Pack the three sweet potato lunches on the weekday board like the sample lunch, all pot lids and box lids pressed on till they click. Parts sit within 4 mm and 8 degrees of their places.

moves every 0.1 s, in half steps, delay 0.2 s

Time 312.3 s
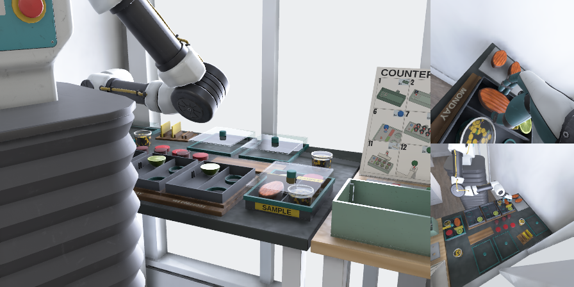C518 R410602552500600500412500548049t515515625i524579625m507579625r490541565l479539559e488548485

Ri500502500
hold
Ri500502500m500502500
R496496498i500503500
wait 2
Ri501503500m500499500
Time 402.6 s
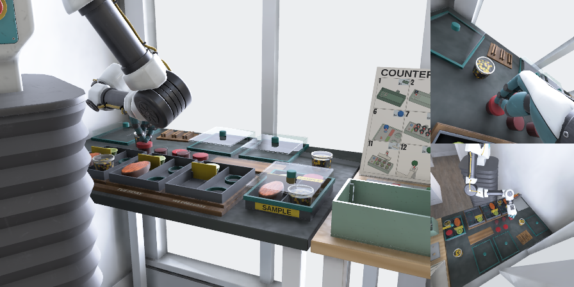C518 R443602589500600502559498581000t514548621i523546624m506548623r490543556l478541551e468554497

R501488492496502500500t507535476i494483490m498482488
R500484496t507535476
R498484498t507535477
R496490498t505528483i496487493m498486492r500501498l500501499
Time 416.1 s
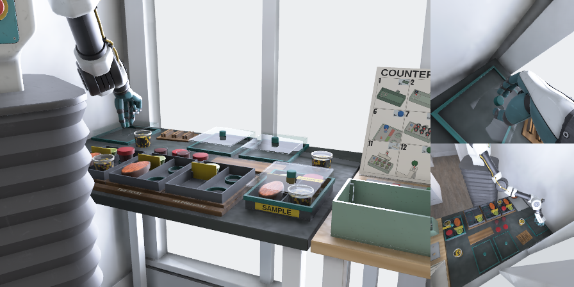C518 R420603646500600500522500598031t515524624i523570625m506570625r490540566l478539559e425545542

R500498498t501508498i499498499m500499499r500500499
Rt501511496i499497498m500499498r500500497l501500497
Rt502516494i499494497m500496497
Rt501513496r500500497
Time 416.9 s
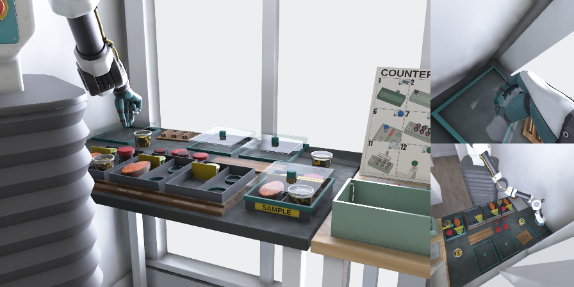C518 R421603646500600500522500597014t515534623i524563625m506562624r490540562l479539556e425545542

R502434496
R503426492
R510426473r500501498l500501499
R520434447498500500500
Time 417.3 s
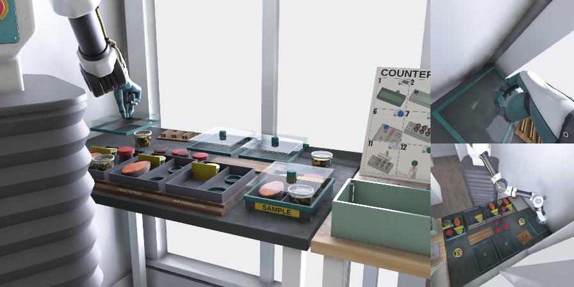C518 R421593646500600500523500597014t515533624i523563625m505561624r490541558l479540553e427546542

R533454420
R538470405r499501499l500501499
R538488407
R535494418
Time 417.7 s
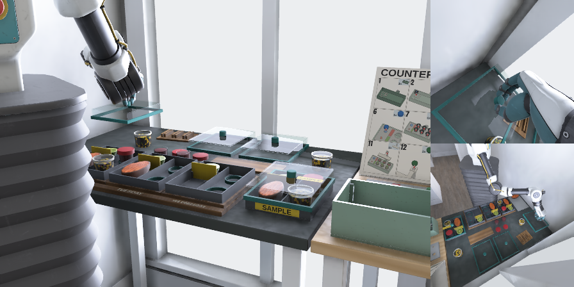C518 R425583635500600500523500597014t515533624i523563625m505561624r490541557l478541552e438549536

R526498432498502500500
R518498447
R510496469
hold
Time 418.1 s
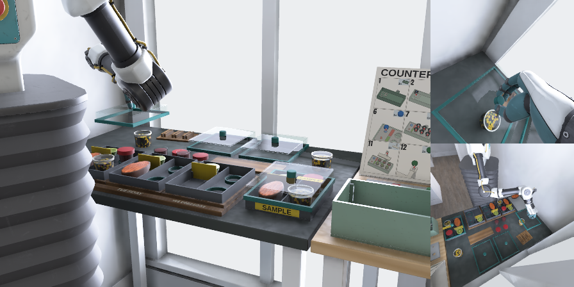C518 R431582621500600500524500597014t515533624i523563625m505561624r490542556l478542551e456551525

hold
R498498498
hold
B498502500
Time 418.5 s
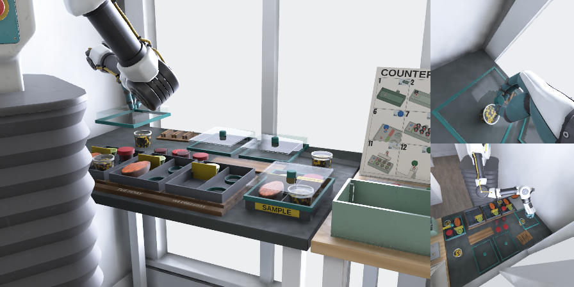C518 R432582618500600500524500597014t515533624i523563625m505561624r490542556l478542551e460550522

B492507500
B484514500
Rt501514495m500494497r500501500 B475521501
B467528501
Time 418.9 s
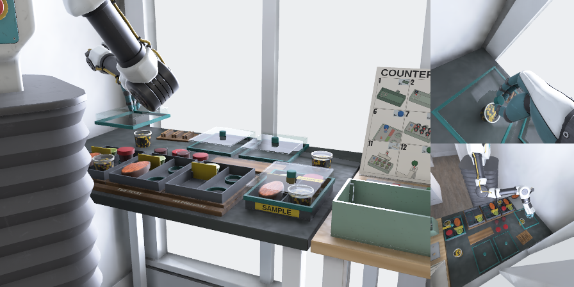C518 R432583616500600499524501597014t515533624i523563625m505561624r490542556l478542551e460550521

B461534501
R500494496 B457537501
B454539501
B452541501
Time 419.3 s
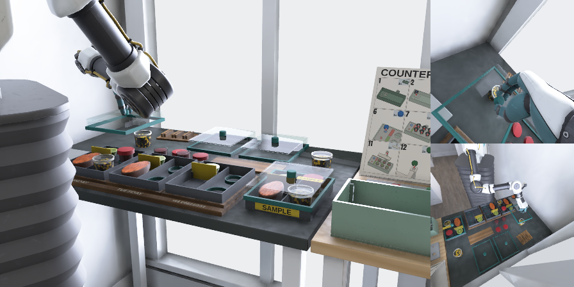C518 R428582597500600499524500597014t515533624i523563625m505561624r490543556l478542551e457550504

B454540501
B457538501
B461534500
B466530500
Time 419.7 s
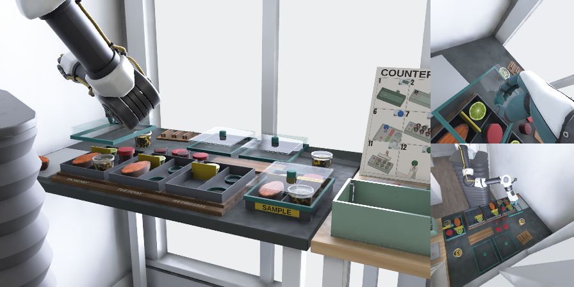C518 R424582572500600500523500597014t515533624i523563625m505561624r490543556l478542551e453550480

B474523501
B482516501
B491508500
hold
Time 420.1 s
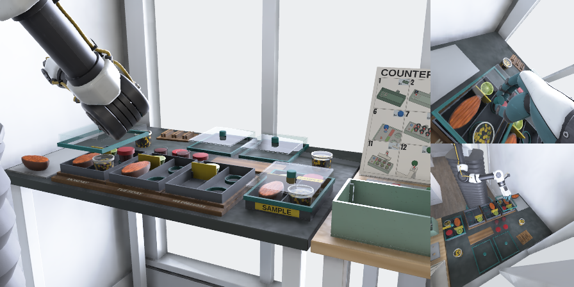C518 R421582555500600500523500597014t515533624i523563625m505561624r490543556l478542551e450550461

hold
hold
hold
hold
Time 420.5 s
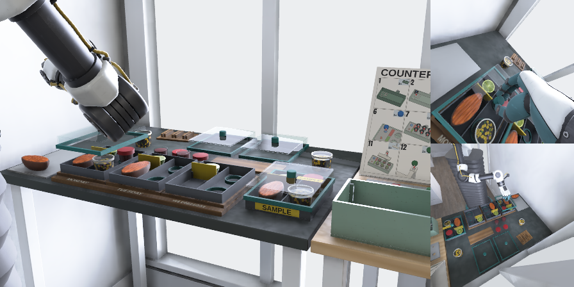C518 R421583554500600499523501597014t515533624i523563625m505561624r490543556l478542551e449550458

Rt500514496i499491498
hold
hold
hold
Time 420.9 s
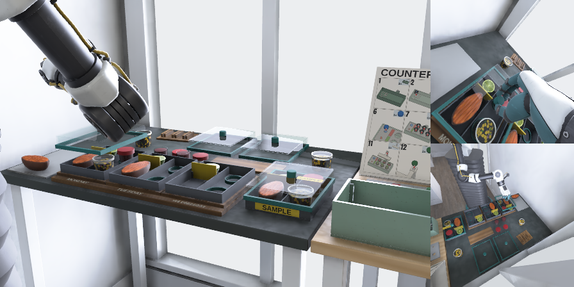C518 R421582553500600499523500597014t514533624i523563625m505561624r490543556l478542551e450550458

hold
R496508496500502498500
R494520496500504498500
R492532495502506496500
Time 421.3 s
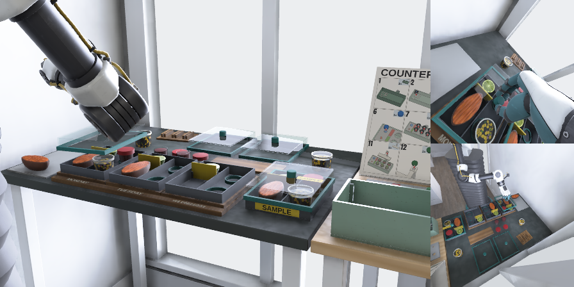C518 R421582554500600499523501597014t513533624i523562625m505561624r490543556l478542551e450550458

R492532497502506496500
R494530496502506498500t503515495i499492497
R496522498
R498516496
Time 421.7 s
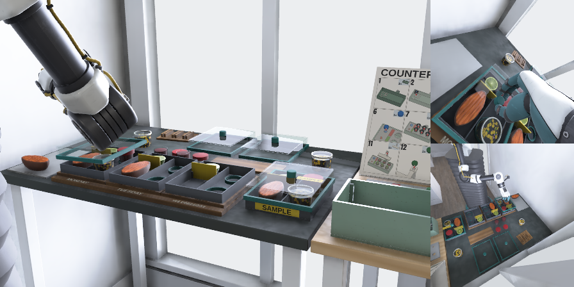C518 R420589553503600500527500596014t513533624i523562625m505561624r490543556l478542551e445553456

R500510498500500498500
R506504500
R510500503
R510498501500502502500
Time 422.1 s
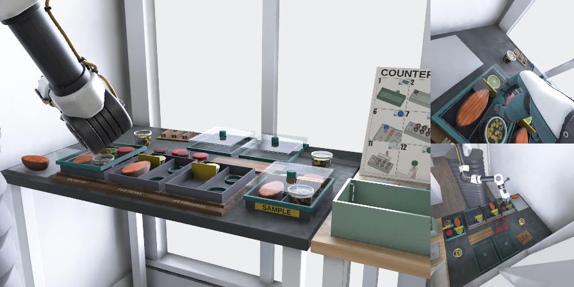C518 R420592553503600500528499596014t514533624i524562625m505561624r490543556l478542551e442555455

R506500500500502504500
R504502500500500506500
R504504500499500508500
R500502498499500508500
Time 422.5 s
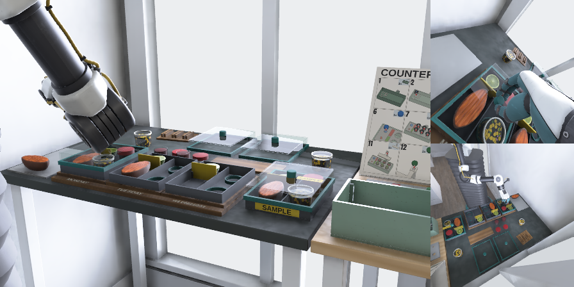C518 R421593554501600500529500596014t514533624i524562625m505561624r490543556l478542551e444554455

R496500496
hold
hold
hold
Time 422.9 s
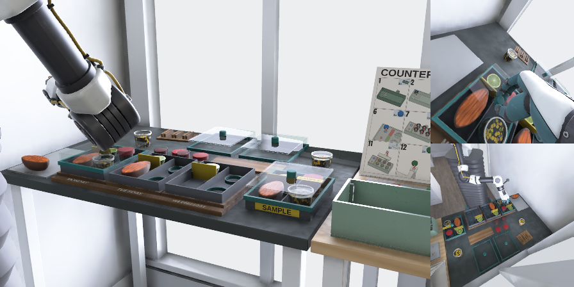C518 R422594554497600499529502596014t514533624i524562625m505561624r490543556l478542551e446553455

hold
R498502498
R498506498
R498512498
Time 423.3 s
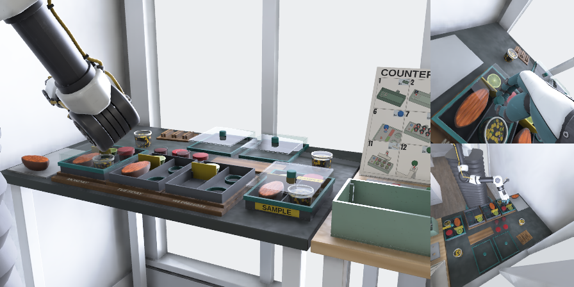C518 R421594554497600499529502596014t514533624i524562625m505561624r490543556l478542551e446553455

R498518498
R498522498
R498528498
R500530496t503516495m501496499
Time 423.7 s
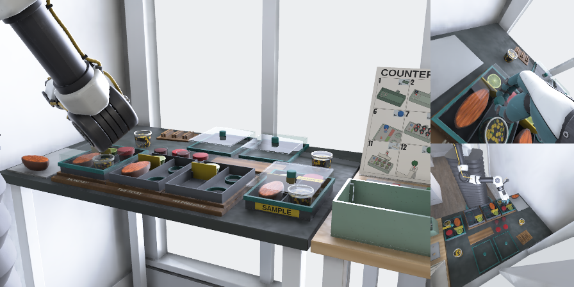C518 R421595554497600500528501596013t514533624i524562625m505561623r490543556l478542551e445554455

R500528496
R498518496
R498508496
R498500496
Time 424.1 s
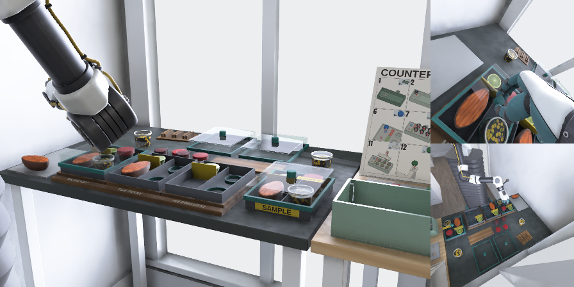C518 R422595554497600500528500596014t514533624i524562625m506561624r490543556l478542551e445554455

R498494496
R496488496
R496486498
R496486498
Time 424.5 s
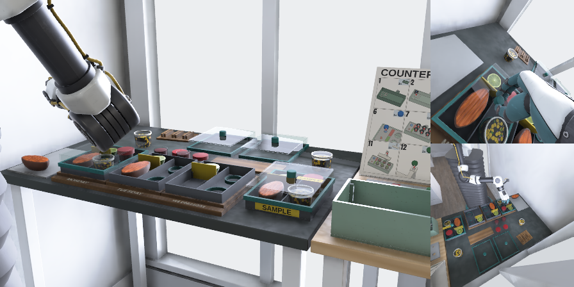C518 R422595554497600499529502596014t514533624i524562625m506562624r490543556l478542551e446553455

R498486498
hold
hold
Rt502515495m499494497
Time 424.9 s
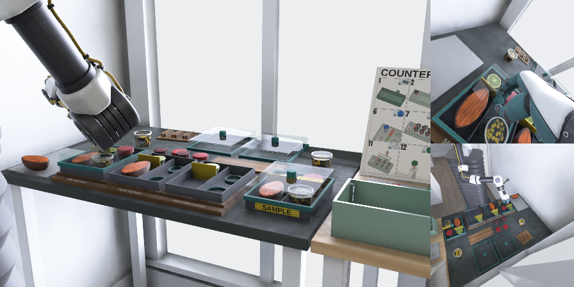C518 R421594554497600499529502596014t514534624i524563625m506562624r490543556l478542551e446553455

R500496498
R498502498
R498504498
hold
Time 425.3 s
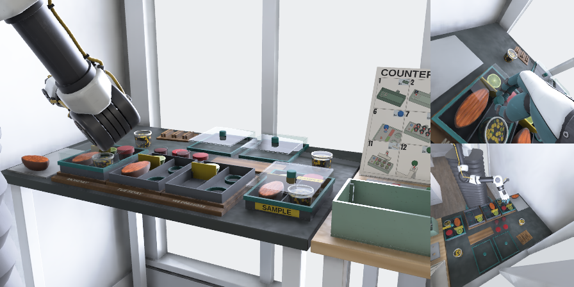C518 R421594554497600499529502596014t514534624i524563625m505561624r490543556l478542551e446553455

hold
Rt502511497i499494498m500496499
Rt501504499i500498499m500499499
Rt500499500i500501500m500501500
Rt500497500i500503500m500503500
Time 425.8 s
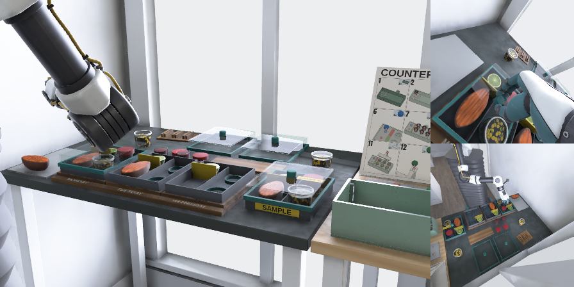C518 R421595554497600499529502596014t514533624i524563625m505561624r490543556l478542551e445554455

Rt500495500i500505500m500505500
Rt501482500i500516500m500519501r500499502l501498502
R500498498t501481500i500516500r500498506l501498505
Rm501512501r500498506l500499504
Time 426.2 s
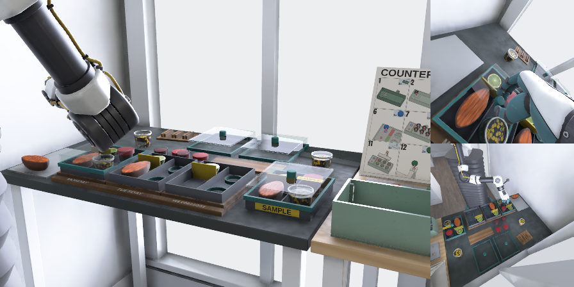C518 R421594554497600499529502596024t514528624i524568625m505567624r490543556l478542551e445553455

Rr500500502l500499503
Rr500500502l500500502
Rr500500502
Rl500500502
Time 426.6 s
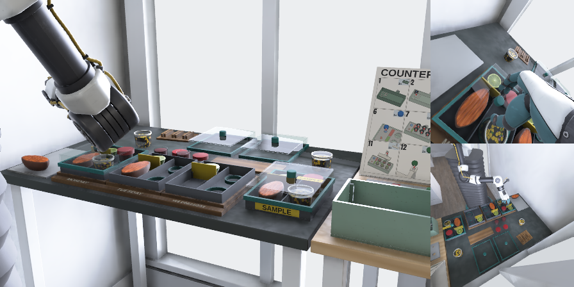C518 R421594554497600499529502596056t515511624i524582625m506582625r490541562l478539556e445553455

Rr500500502
R498494498r500500502l501500502
R498490498m500502500
R490484501500502502500m500501500r500500501
R480480501500504504500
R460482503502506506500
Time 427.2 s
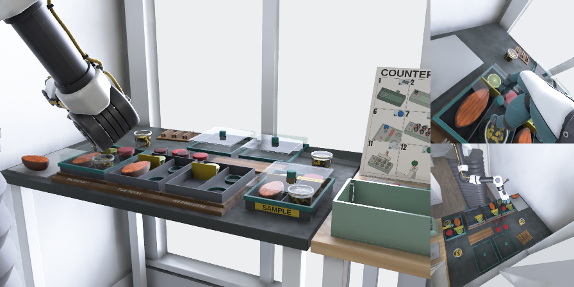C518 R421594553497600499529502596057t515511624i524582625m506583625r490541565l479539559e446553455

R440486504505508508500
R420490505505512510500m500499500
R406492508505516510500
R394494509505516512500
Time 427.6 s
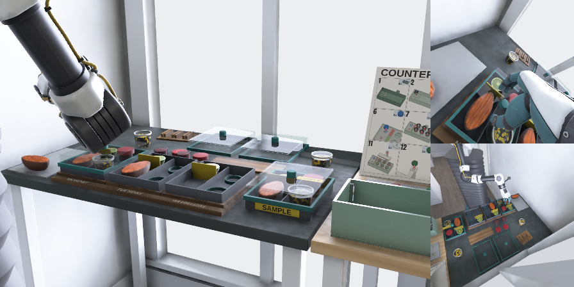C518 R415591554494600501532502595057t515511624i524582625m506583625r490541566l479539559e440555456

R390498507507516512500
R392500507507516512500
R394502507507518512500
R406502506507516512500
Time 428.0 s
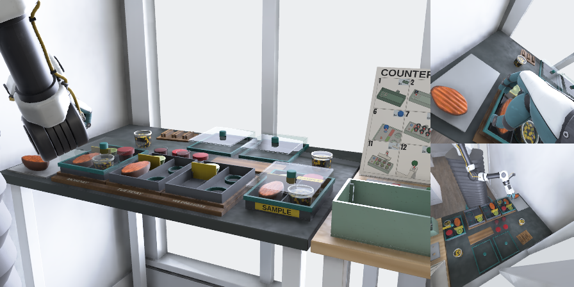C518 R396591556486599505541501591056t515511624i524582625m506582625r490541566l479539559e420559457

R420508505507512510500
R444516502506510506500
R464520500504506504500
R482514499502504504500
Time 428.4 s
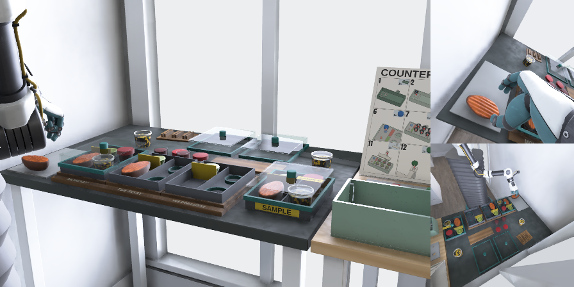C518 R377592558480597510551501586056t515511624i524582625m506582625r490541566l479539559e402559457

hold
hold
R500496496
hold
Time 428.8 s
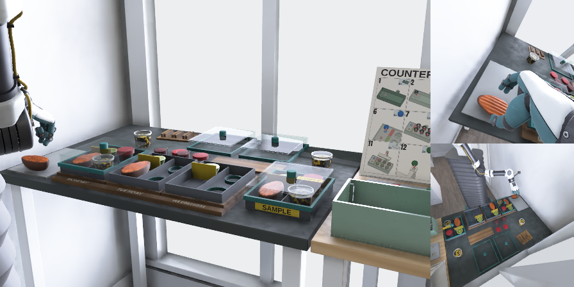C518 R372595559478597513553501585056t515511624i524582625m506582625r490541566l479539559e399558457

R500504498
R500516500
R500532500
R500540500
R500544500
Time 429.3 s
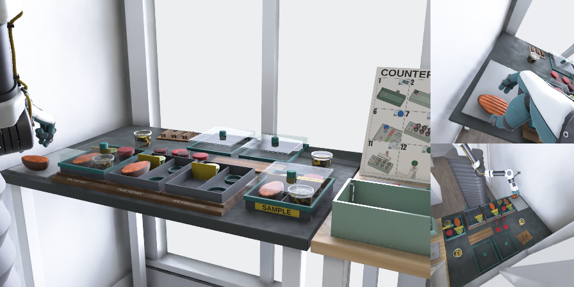C518 R372597559478597513553501585056t515511624i524582625m506582625r490541566l479539559e399558456

R500538500
R500530498
R500522498
R500514496
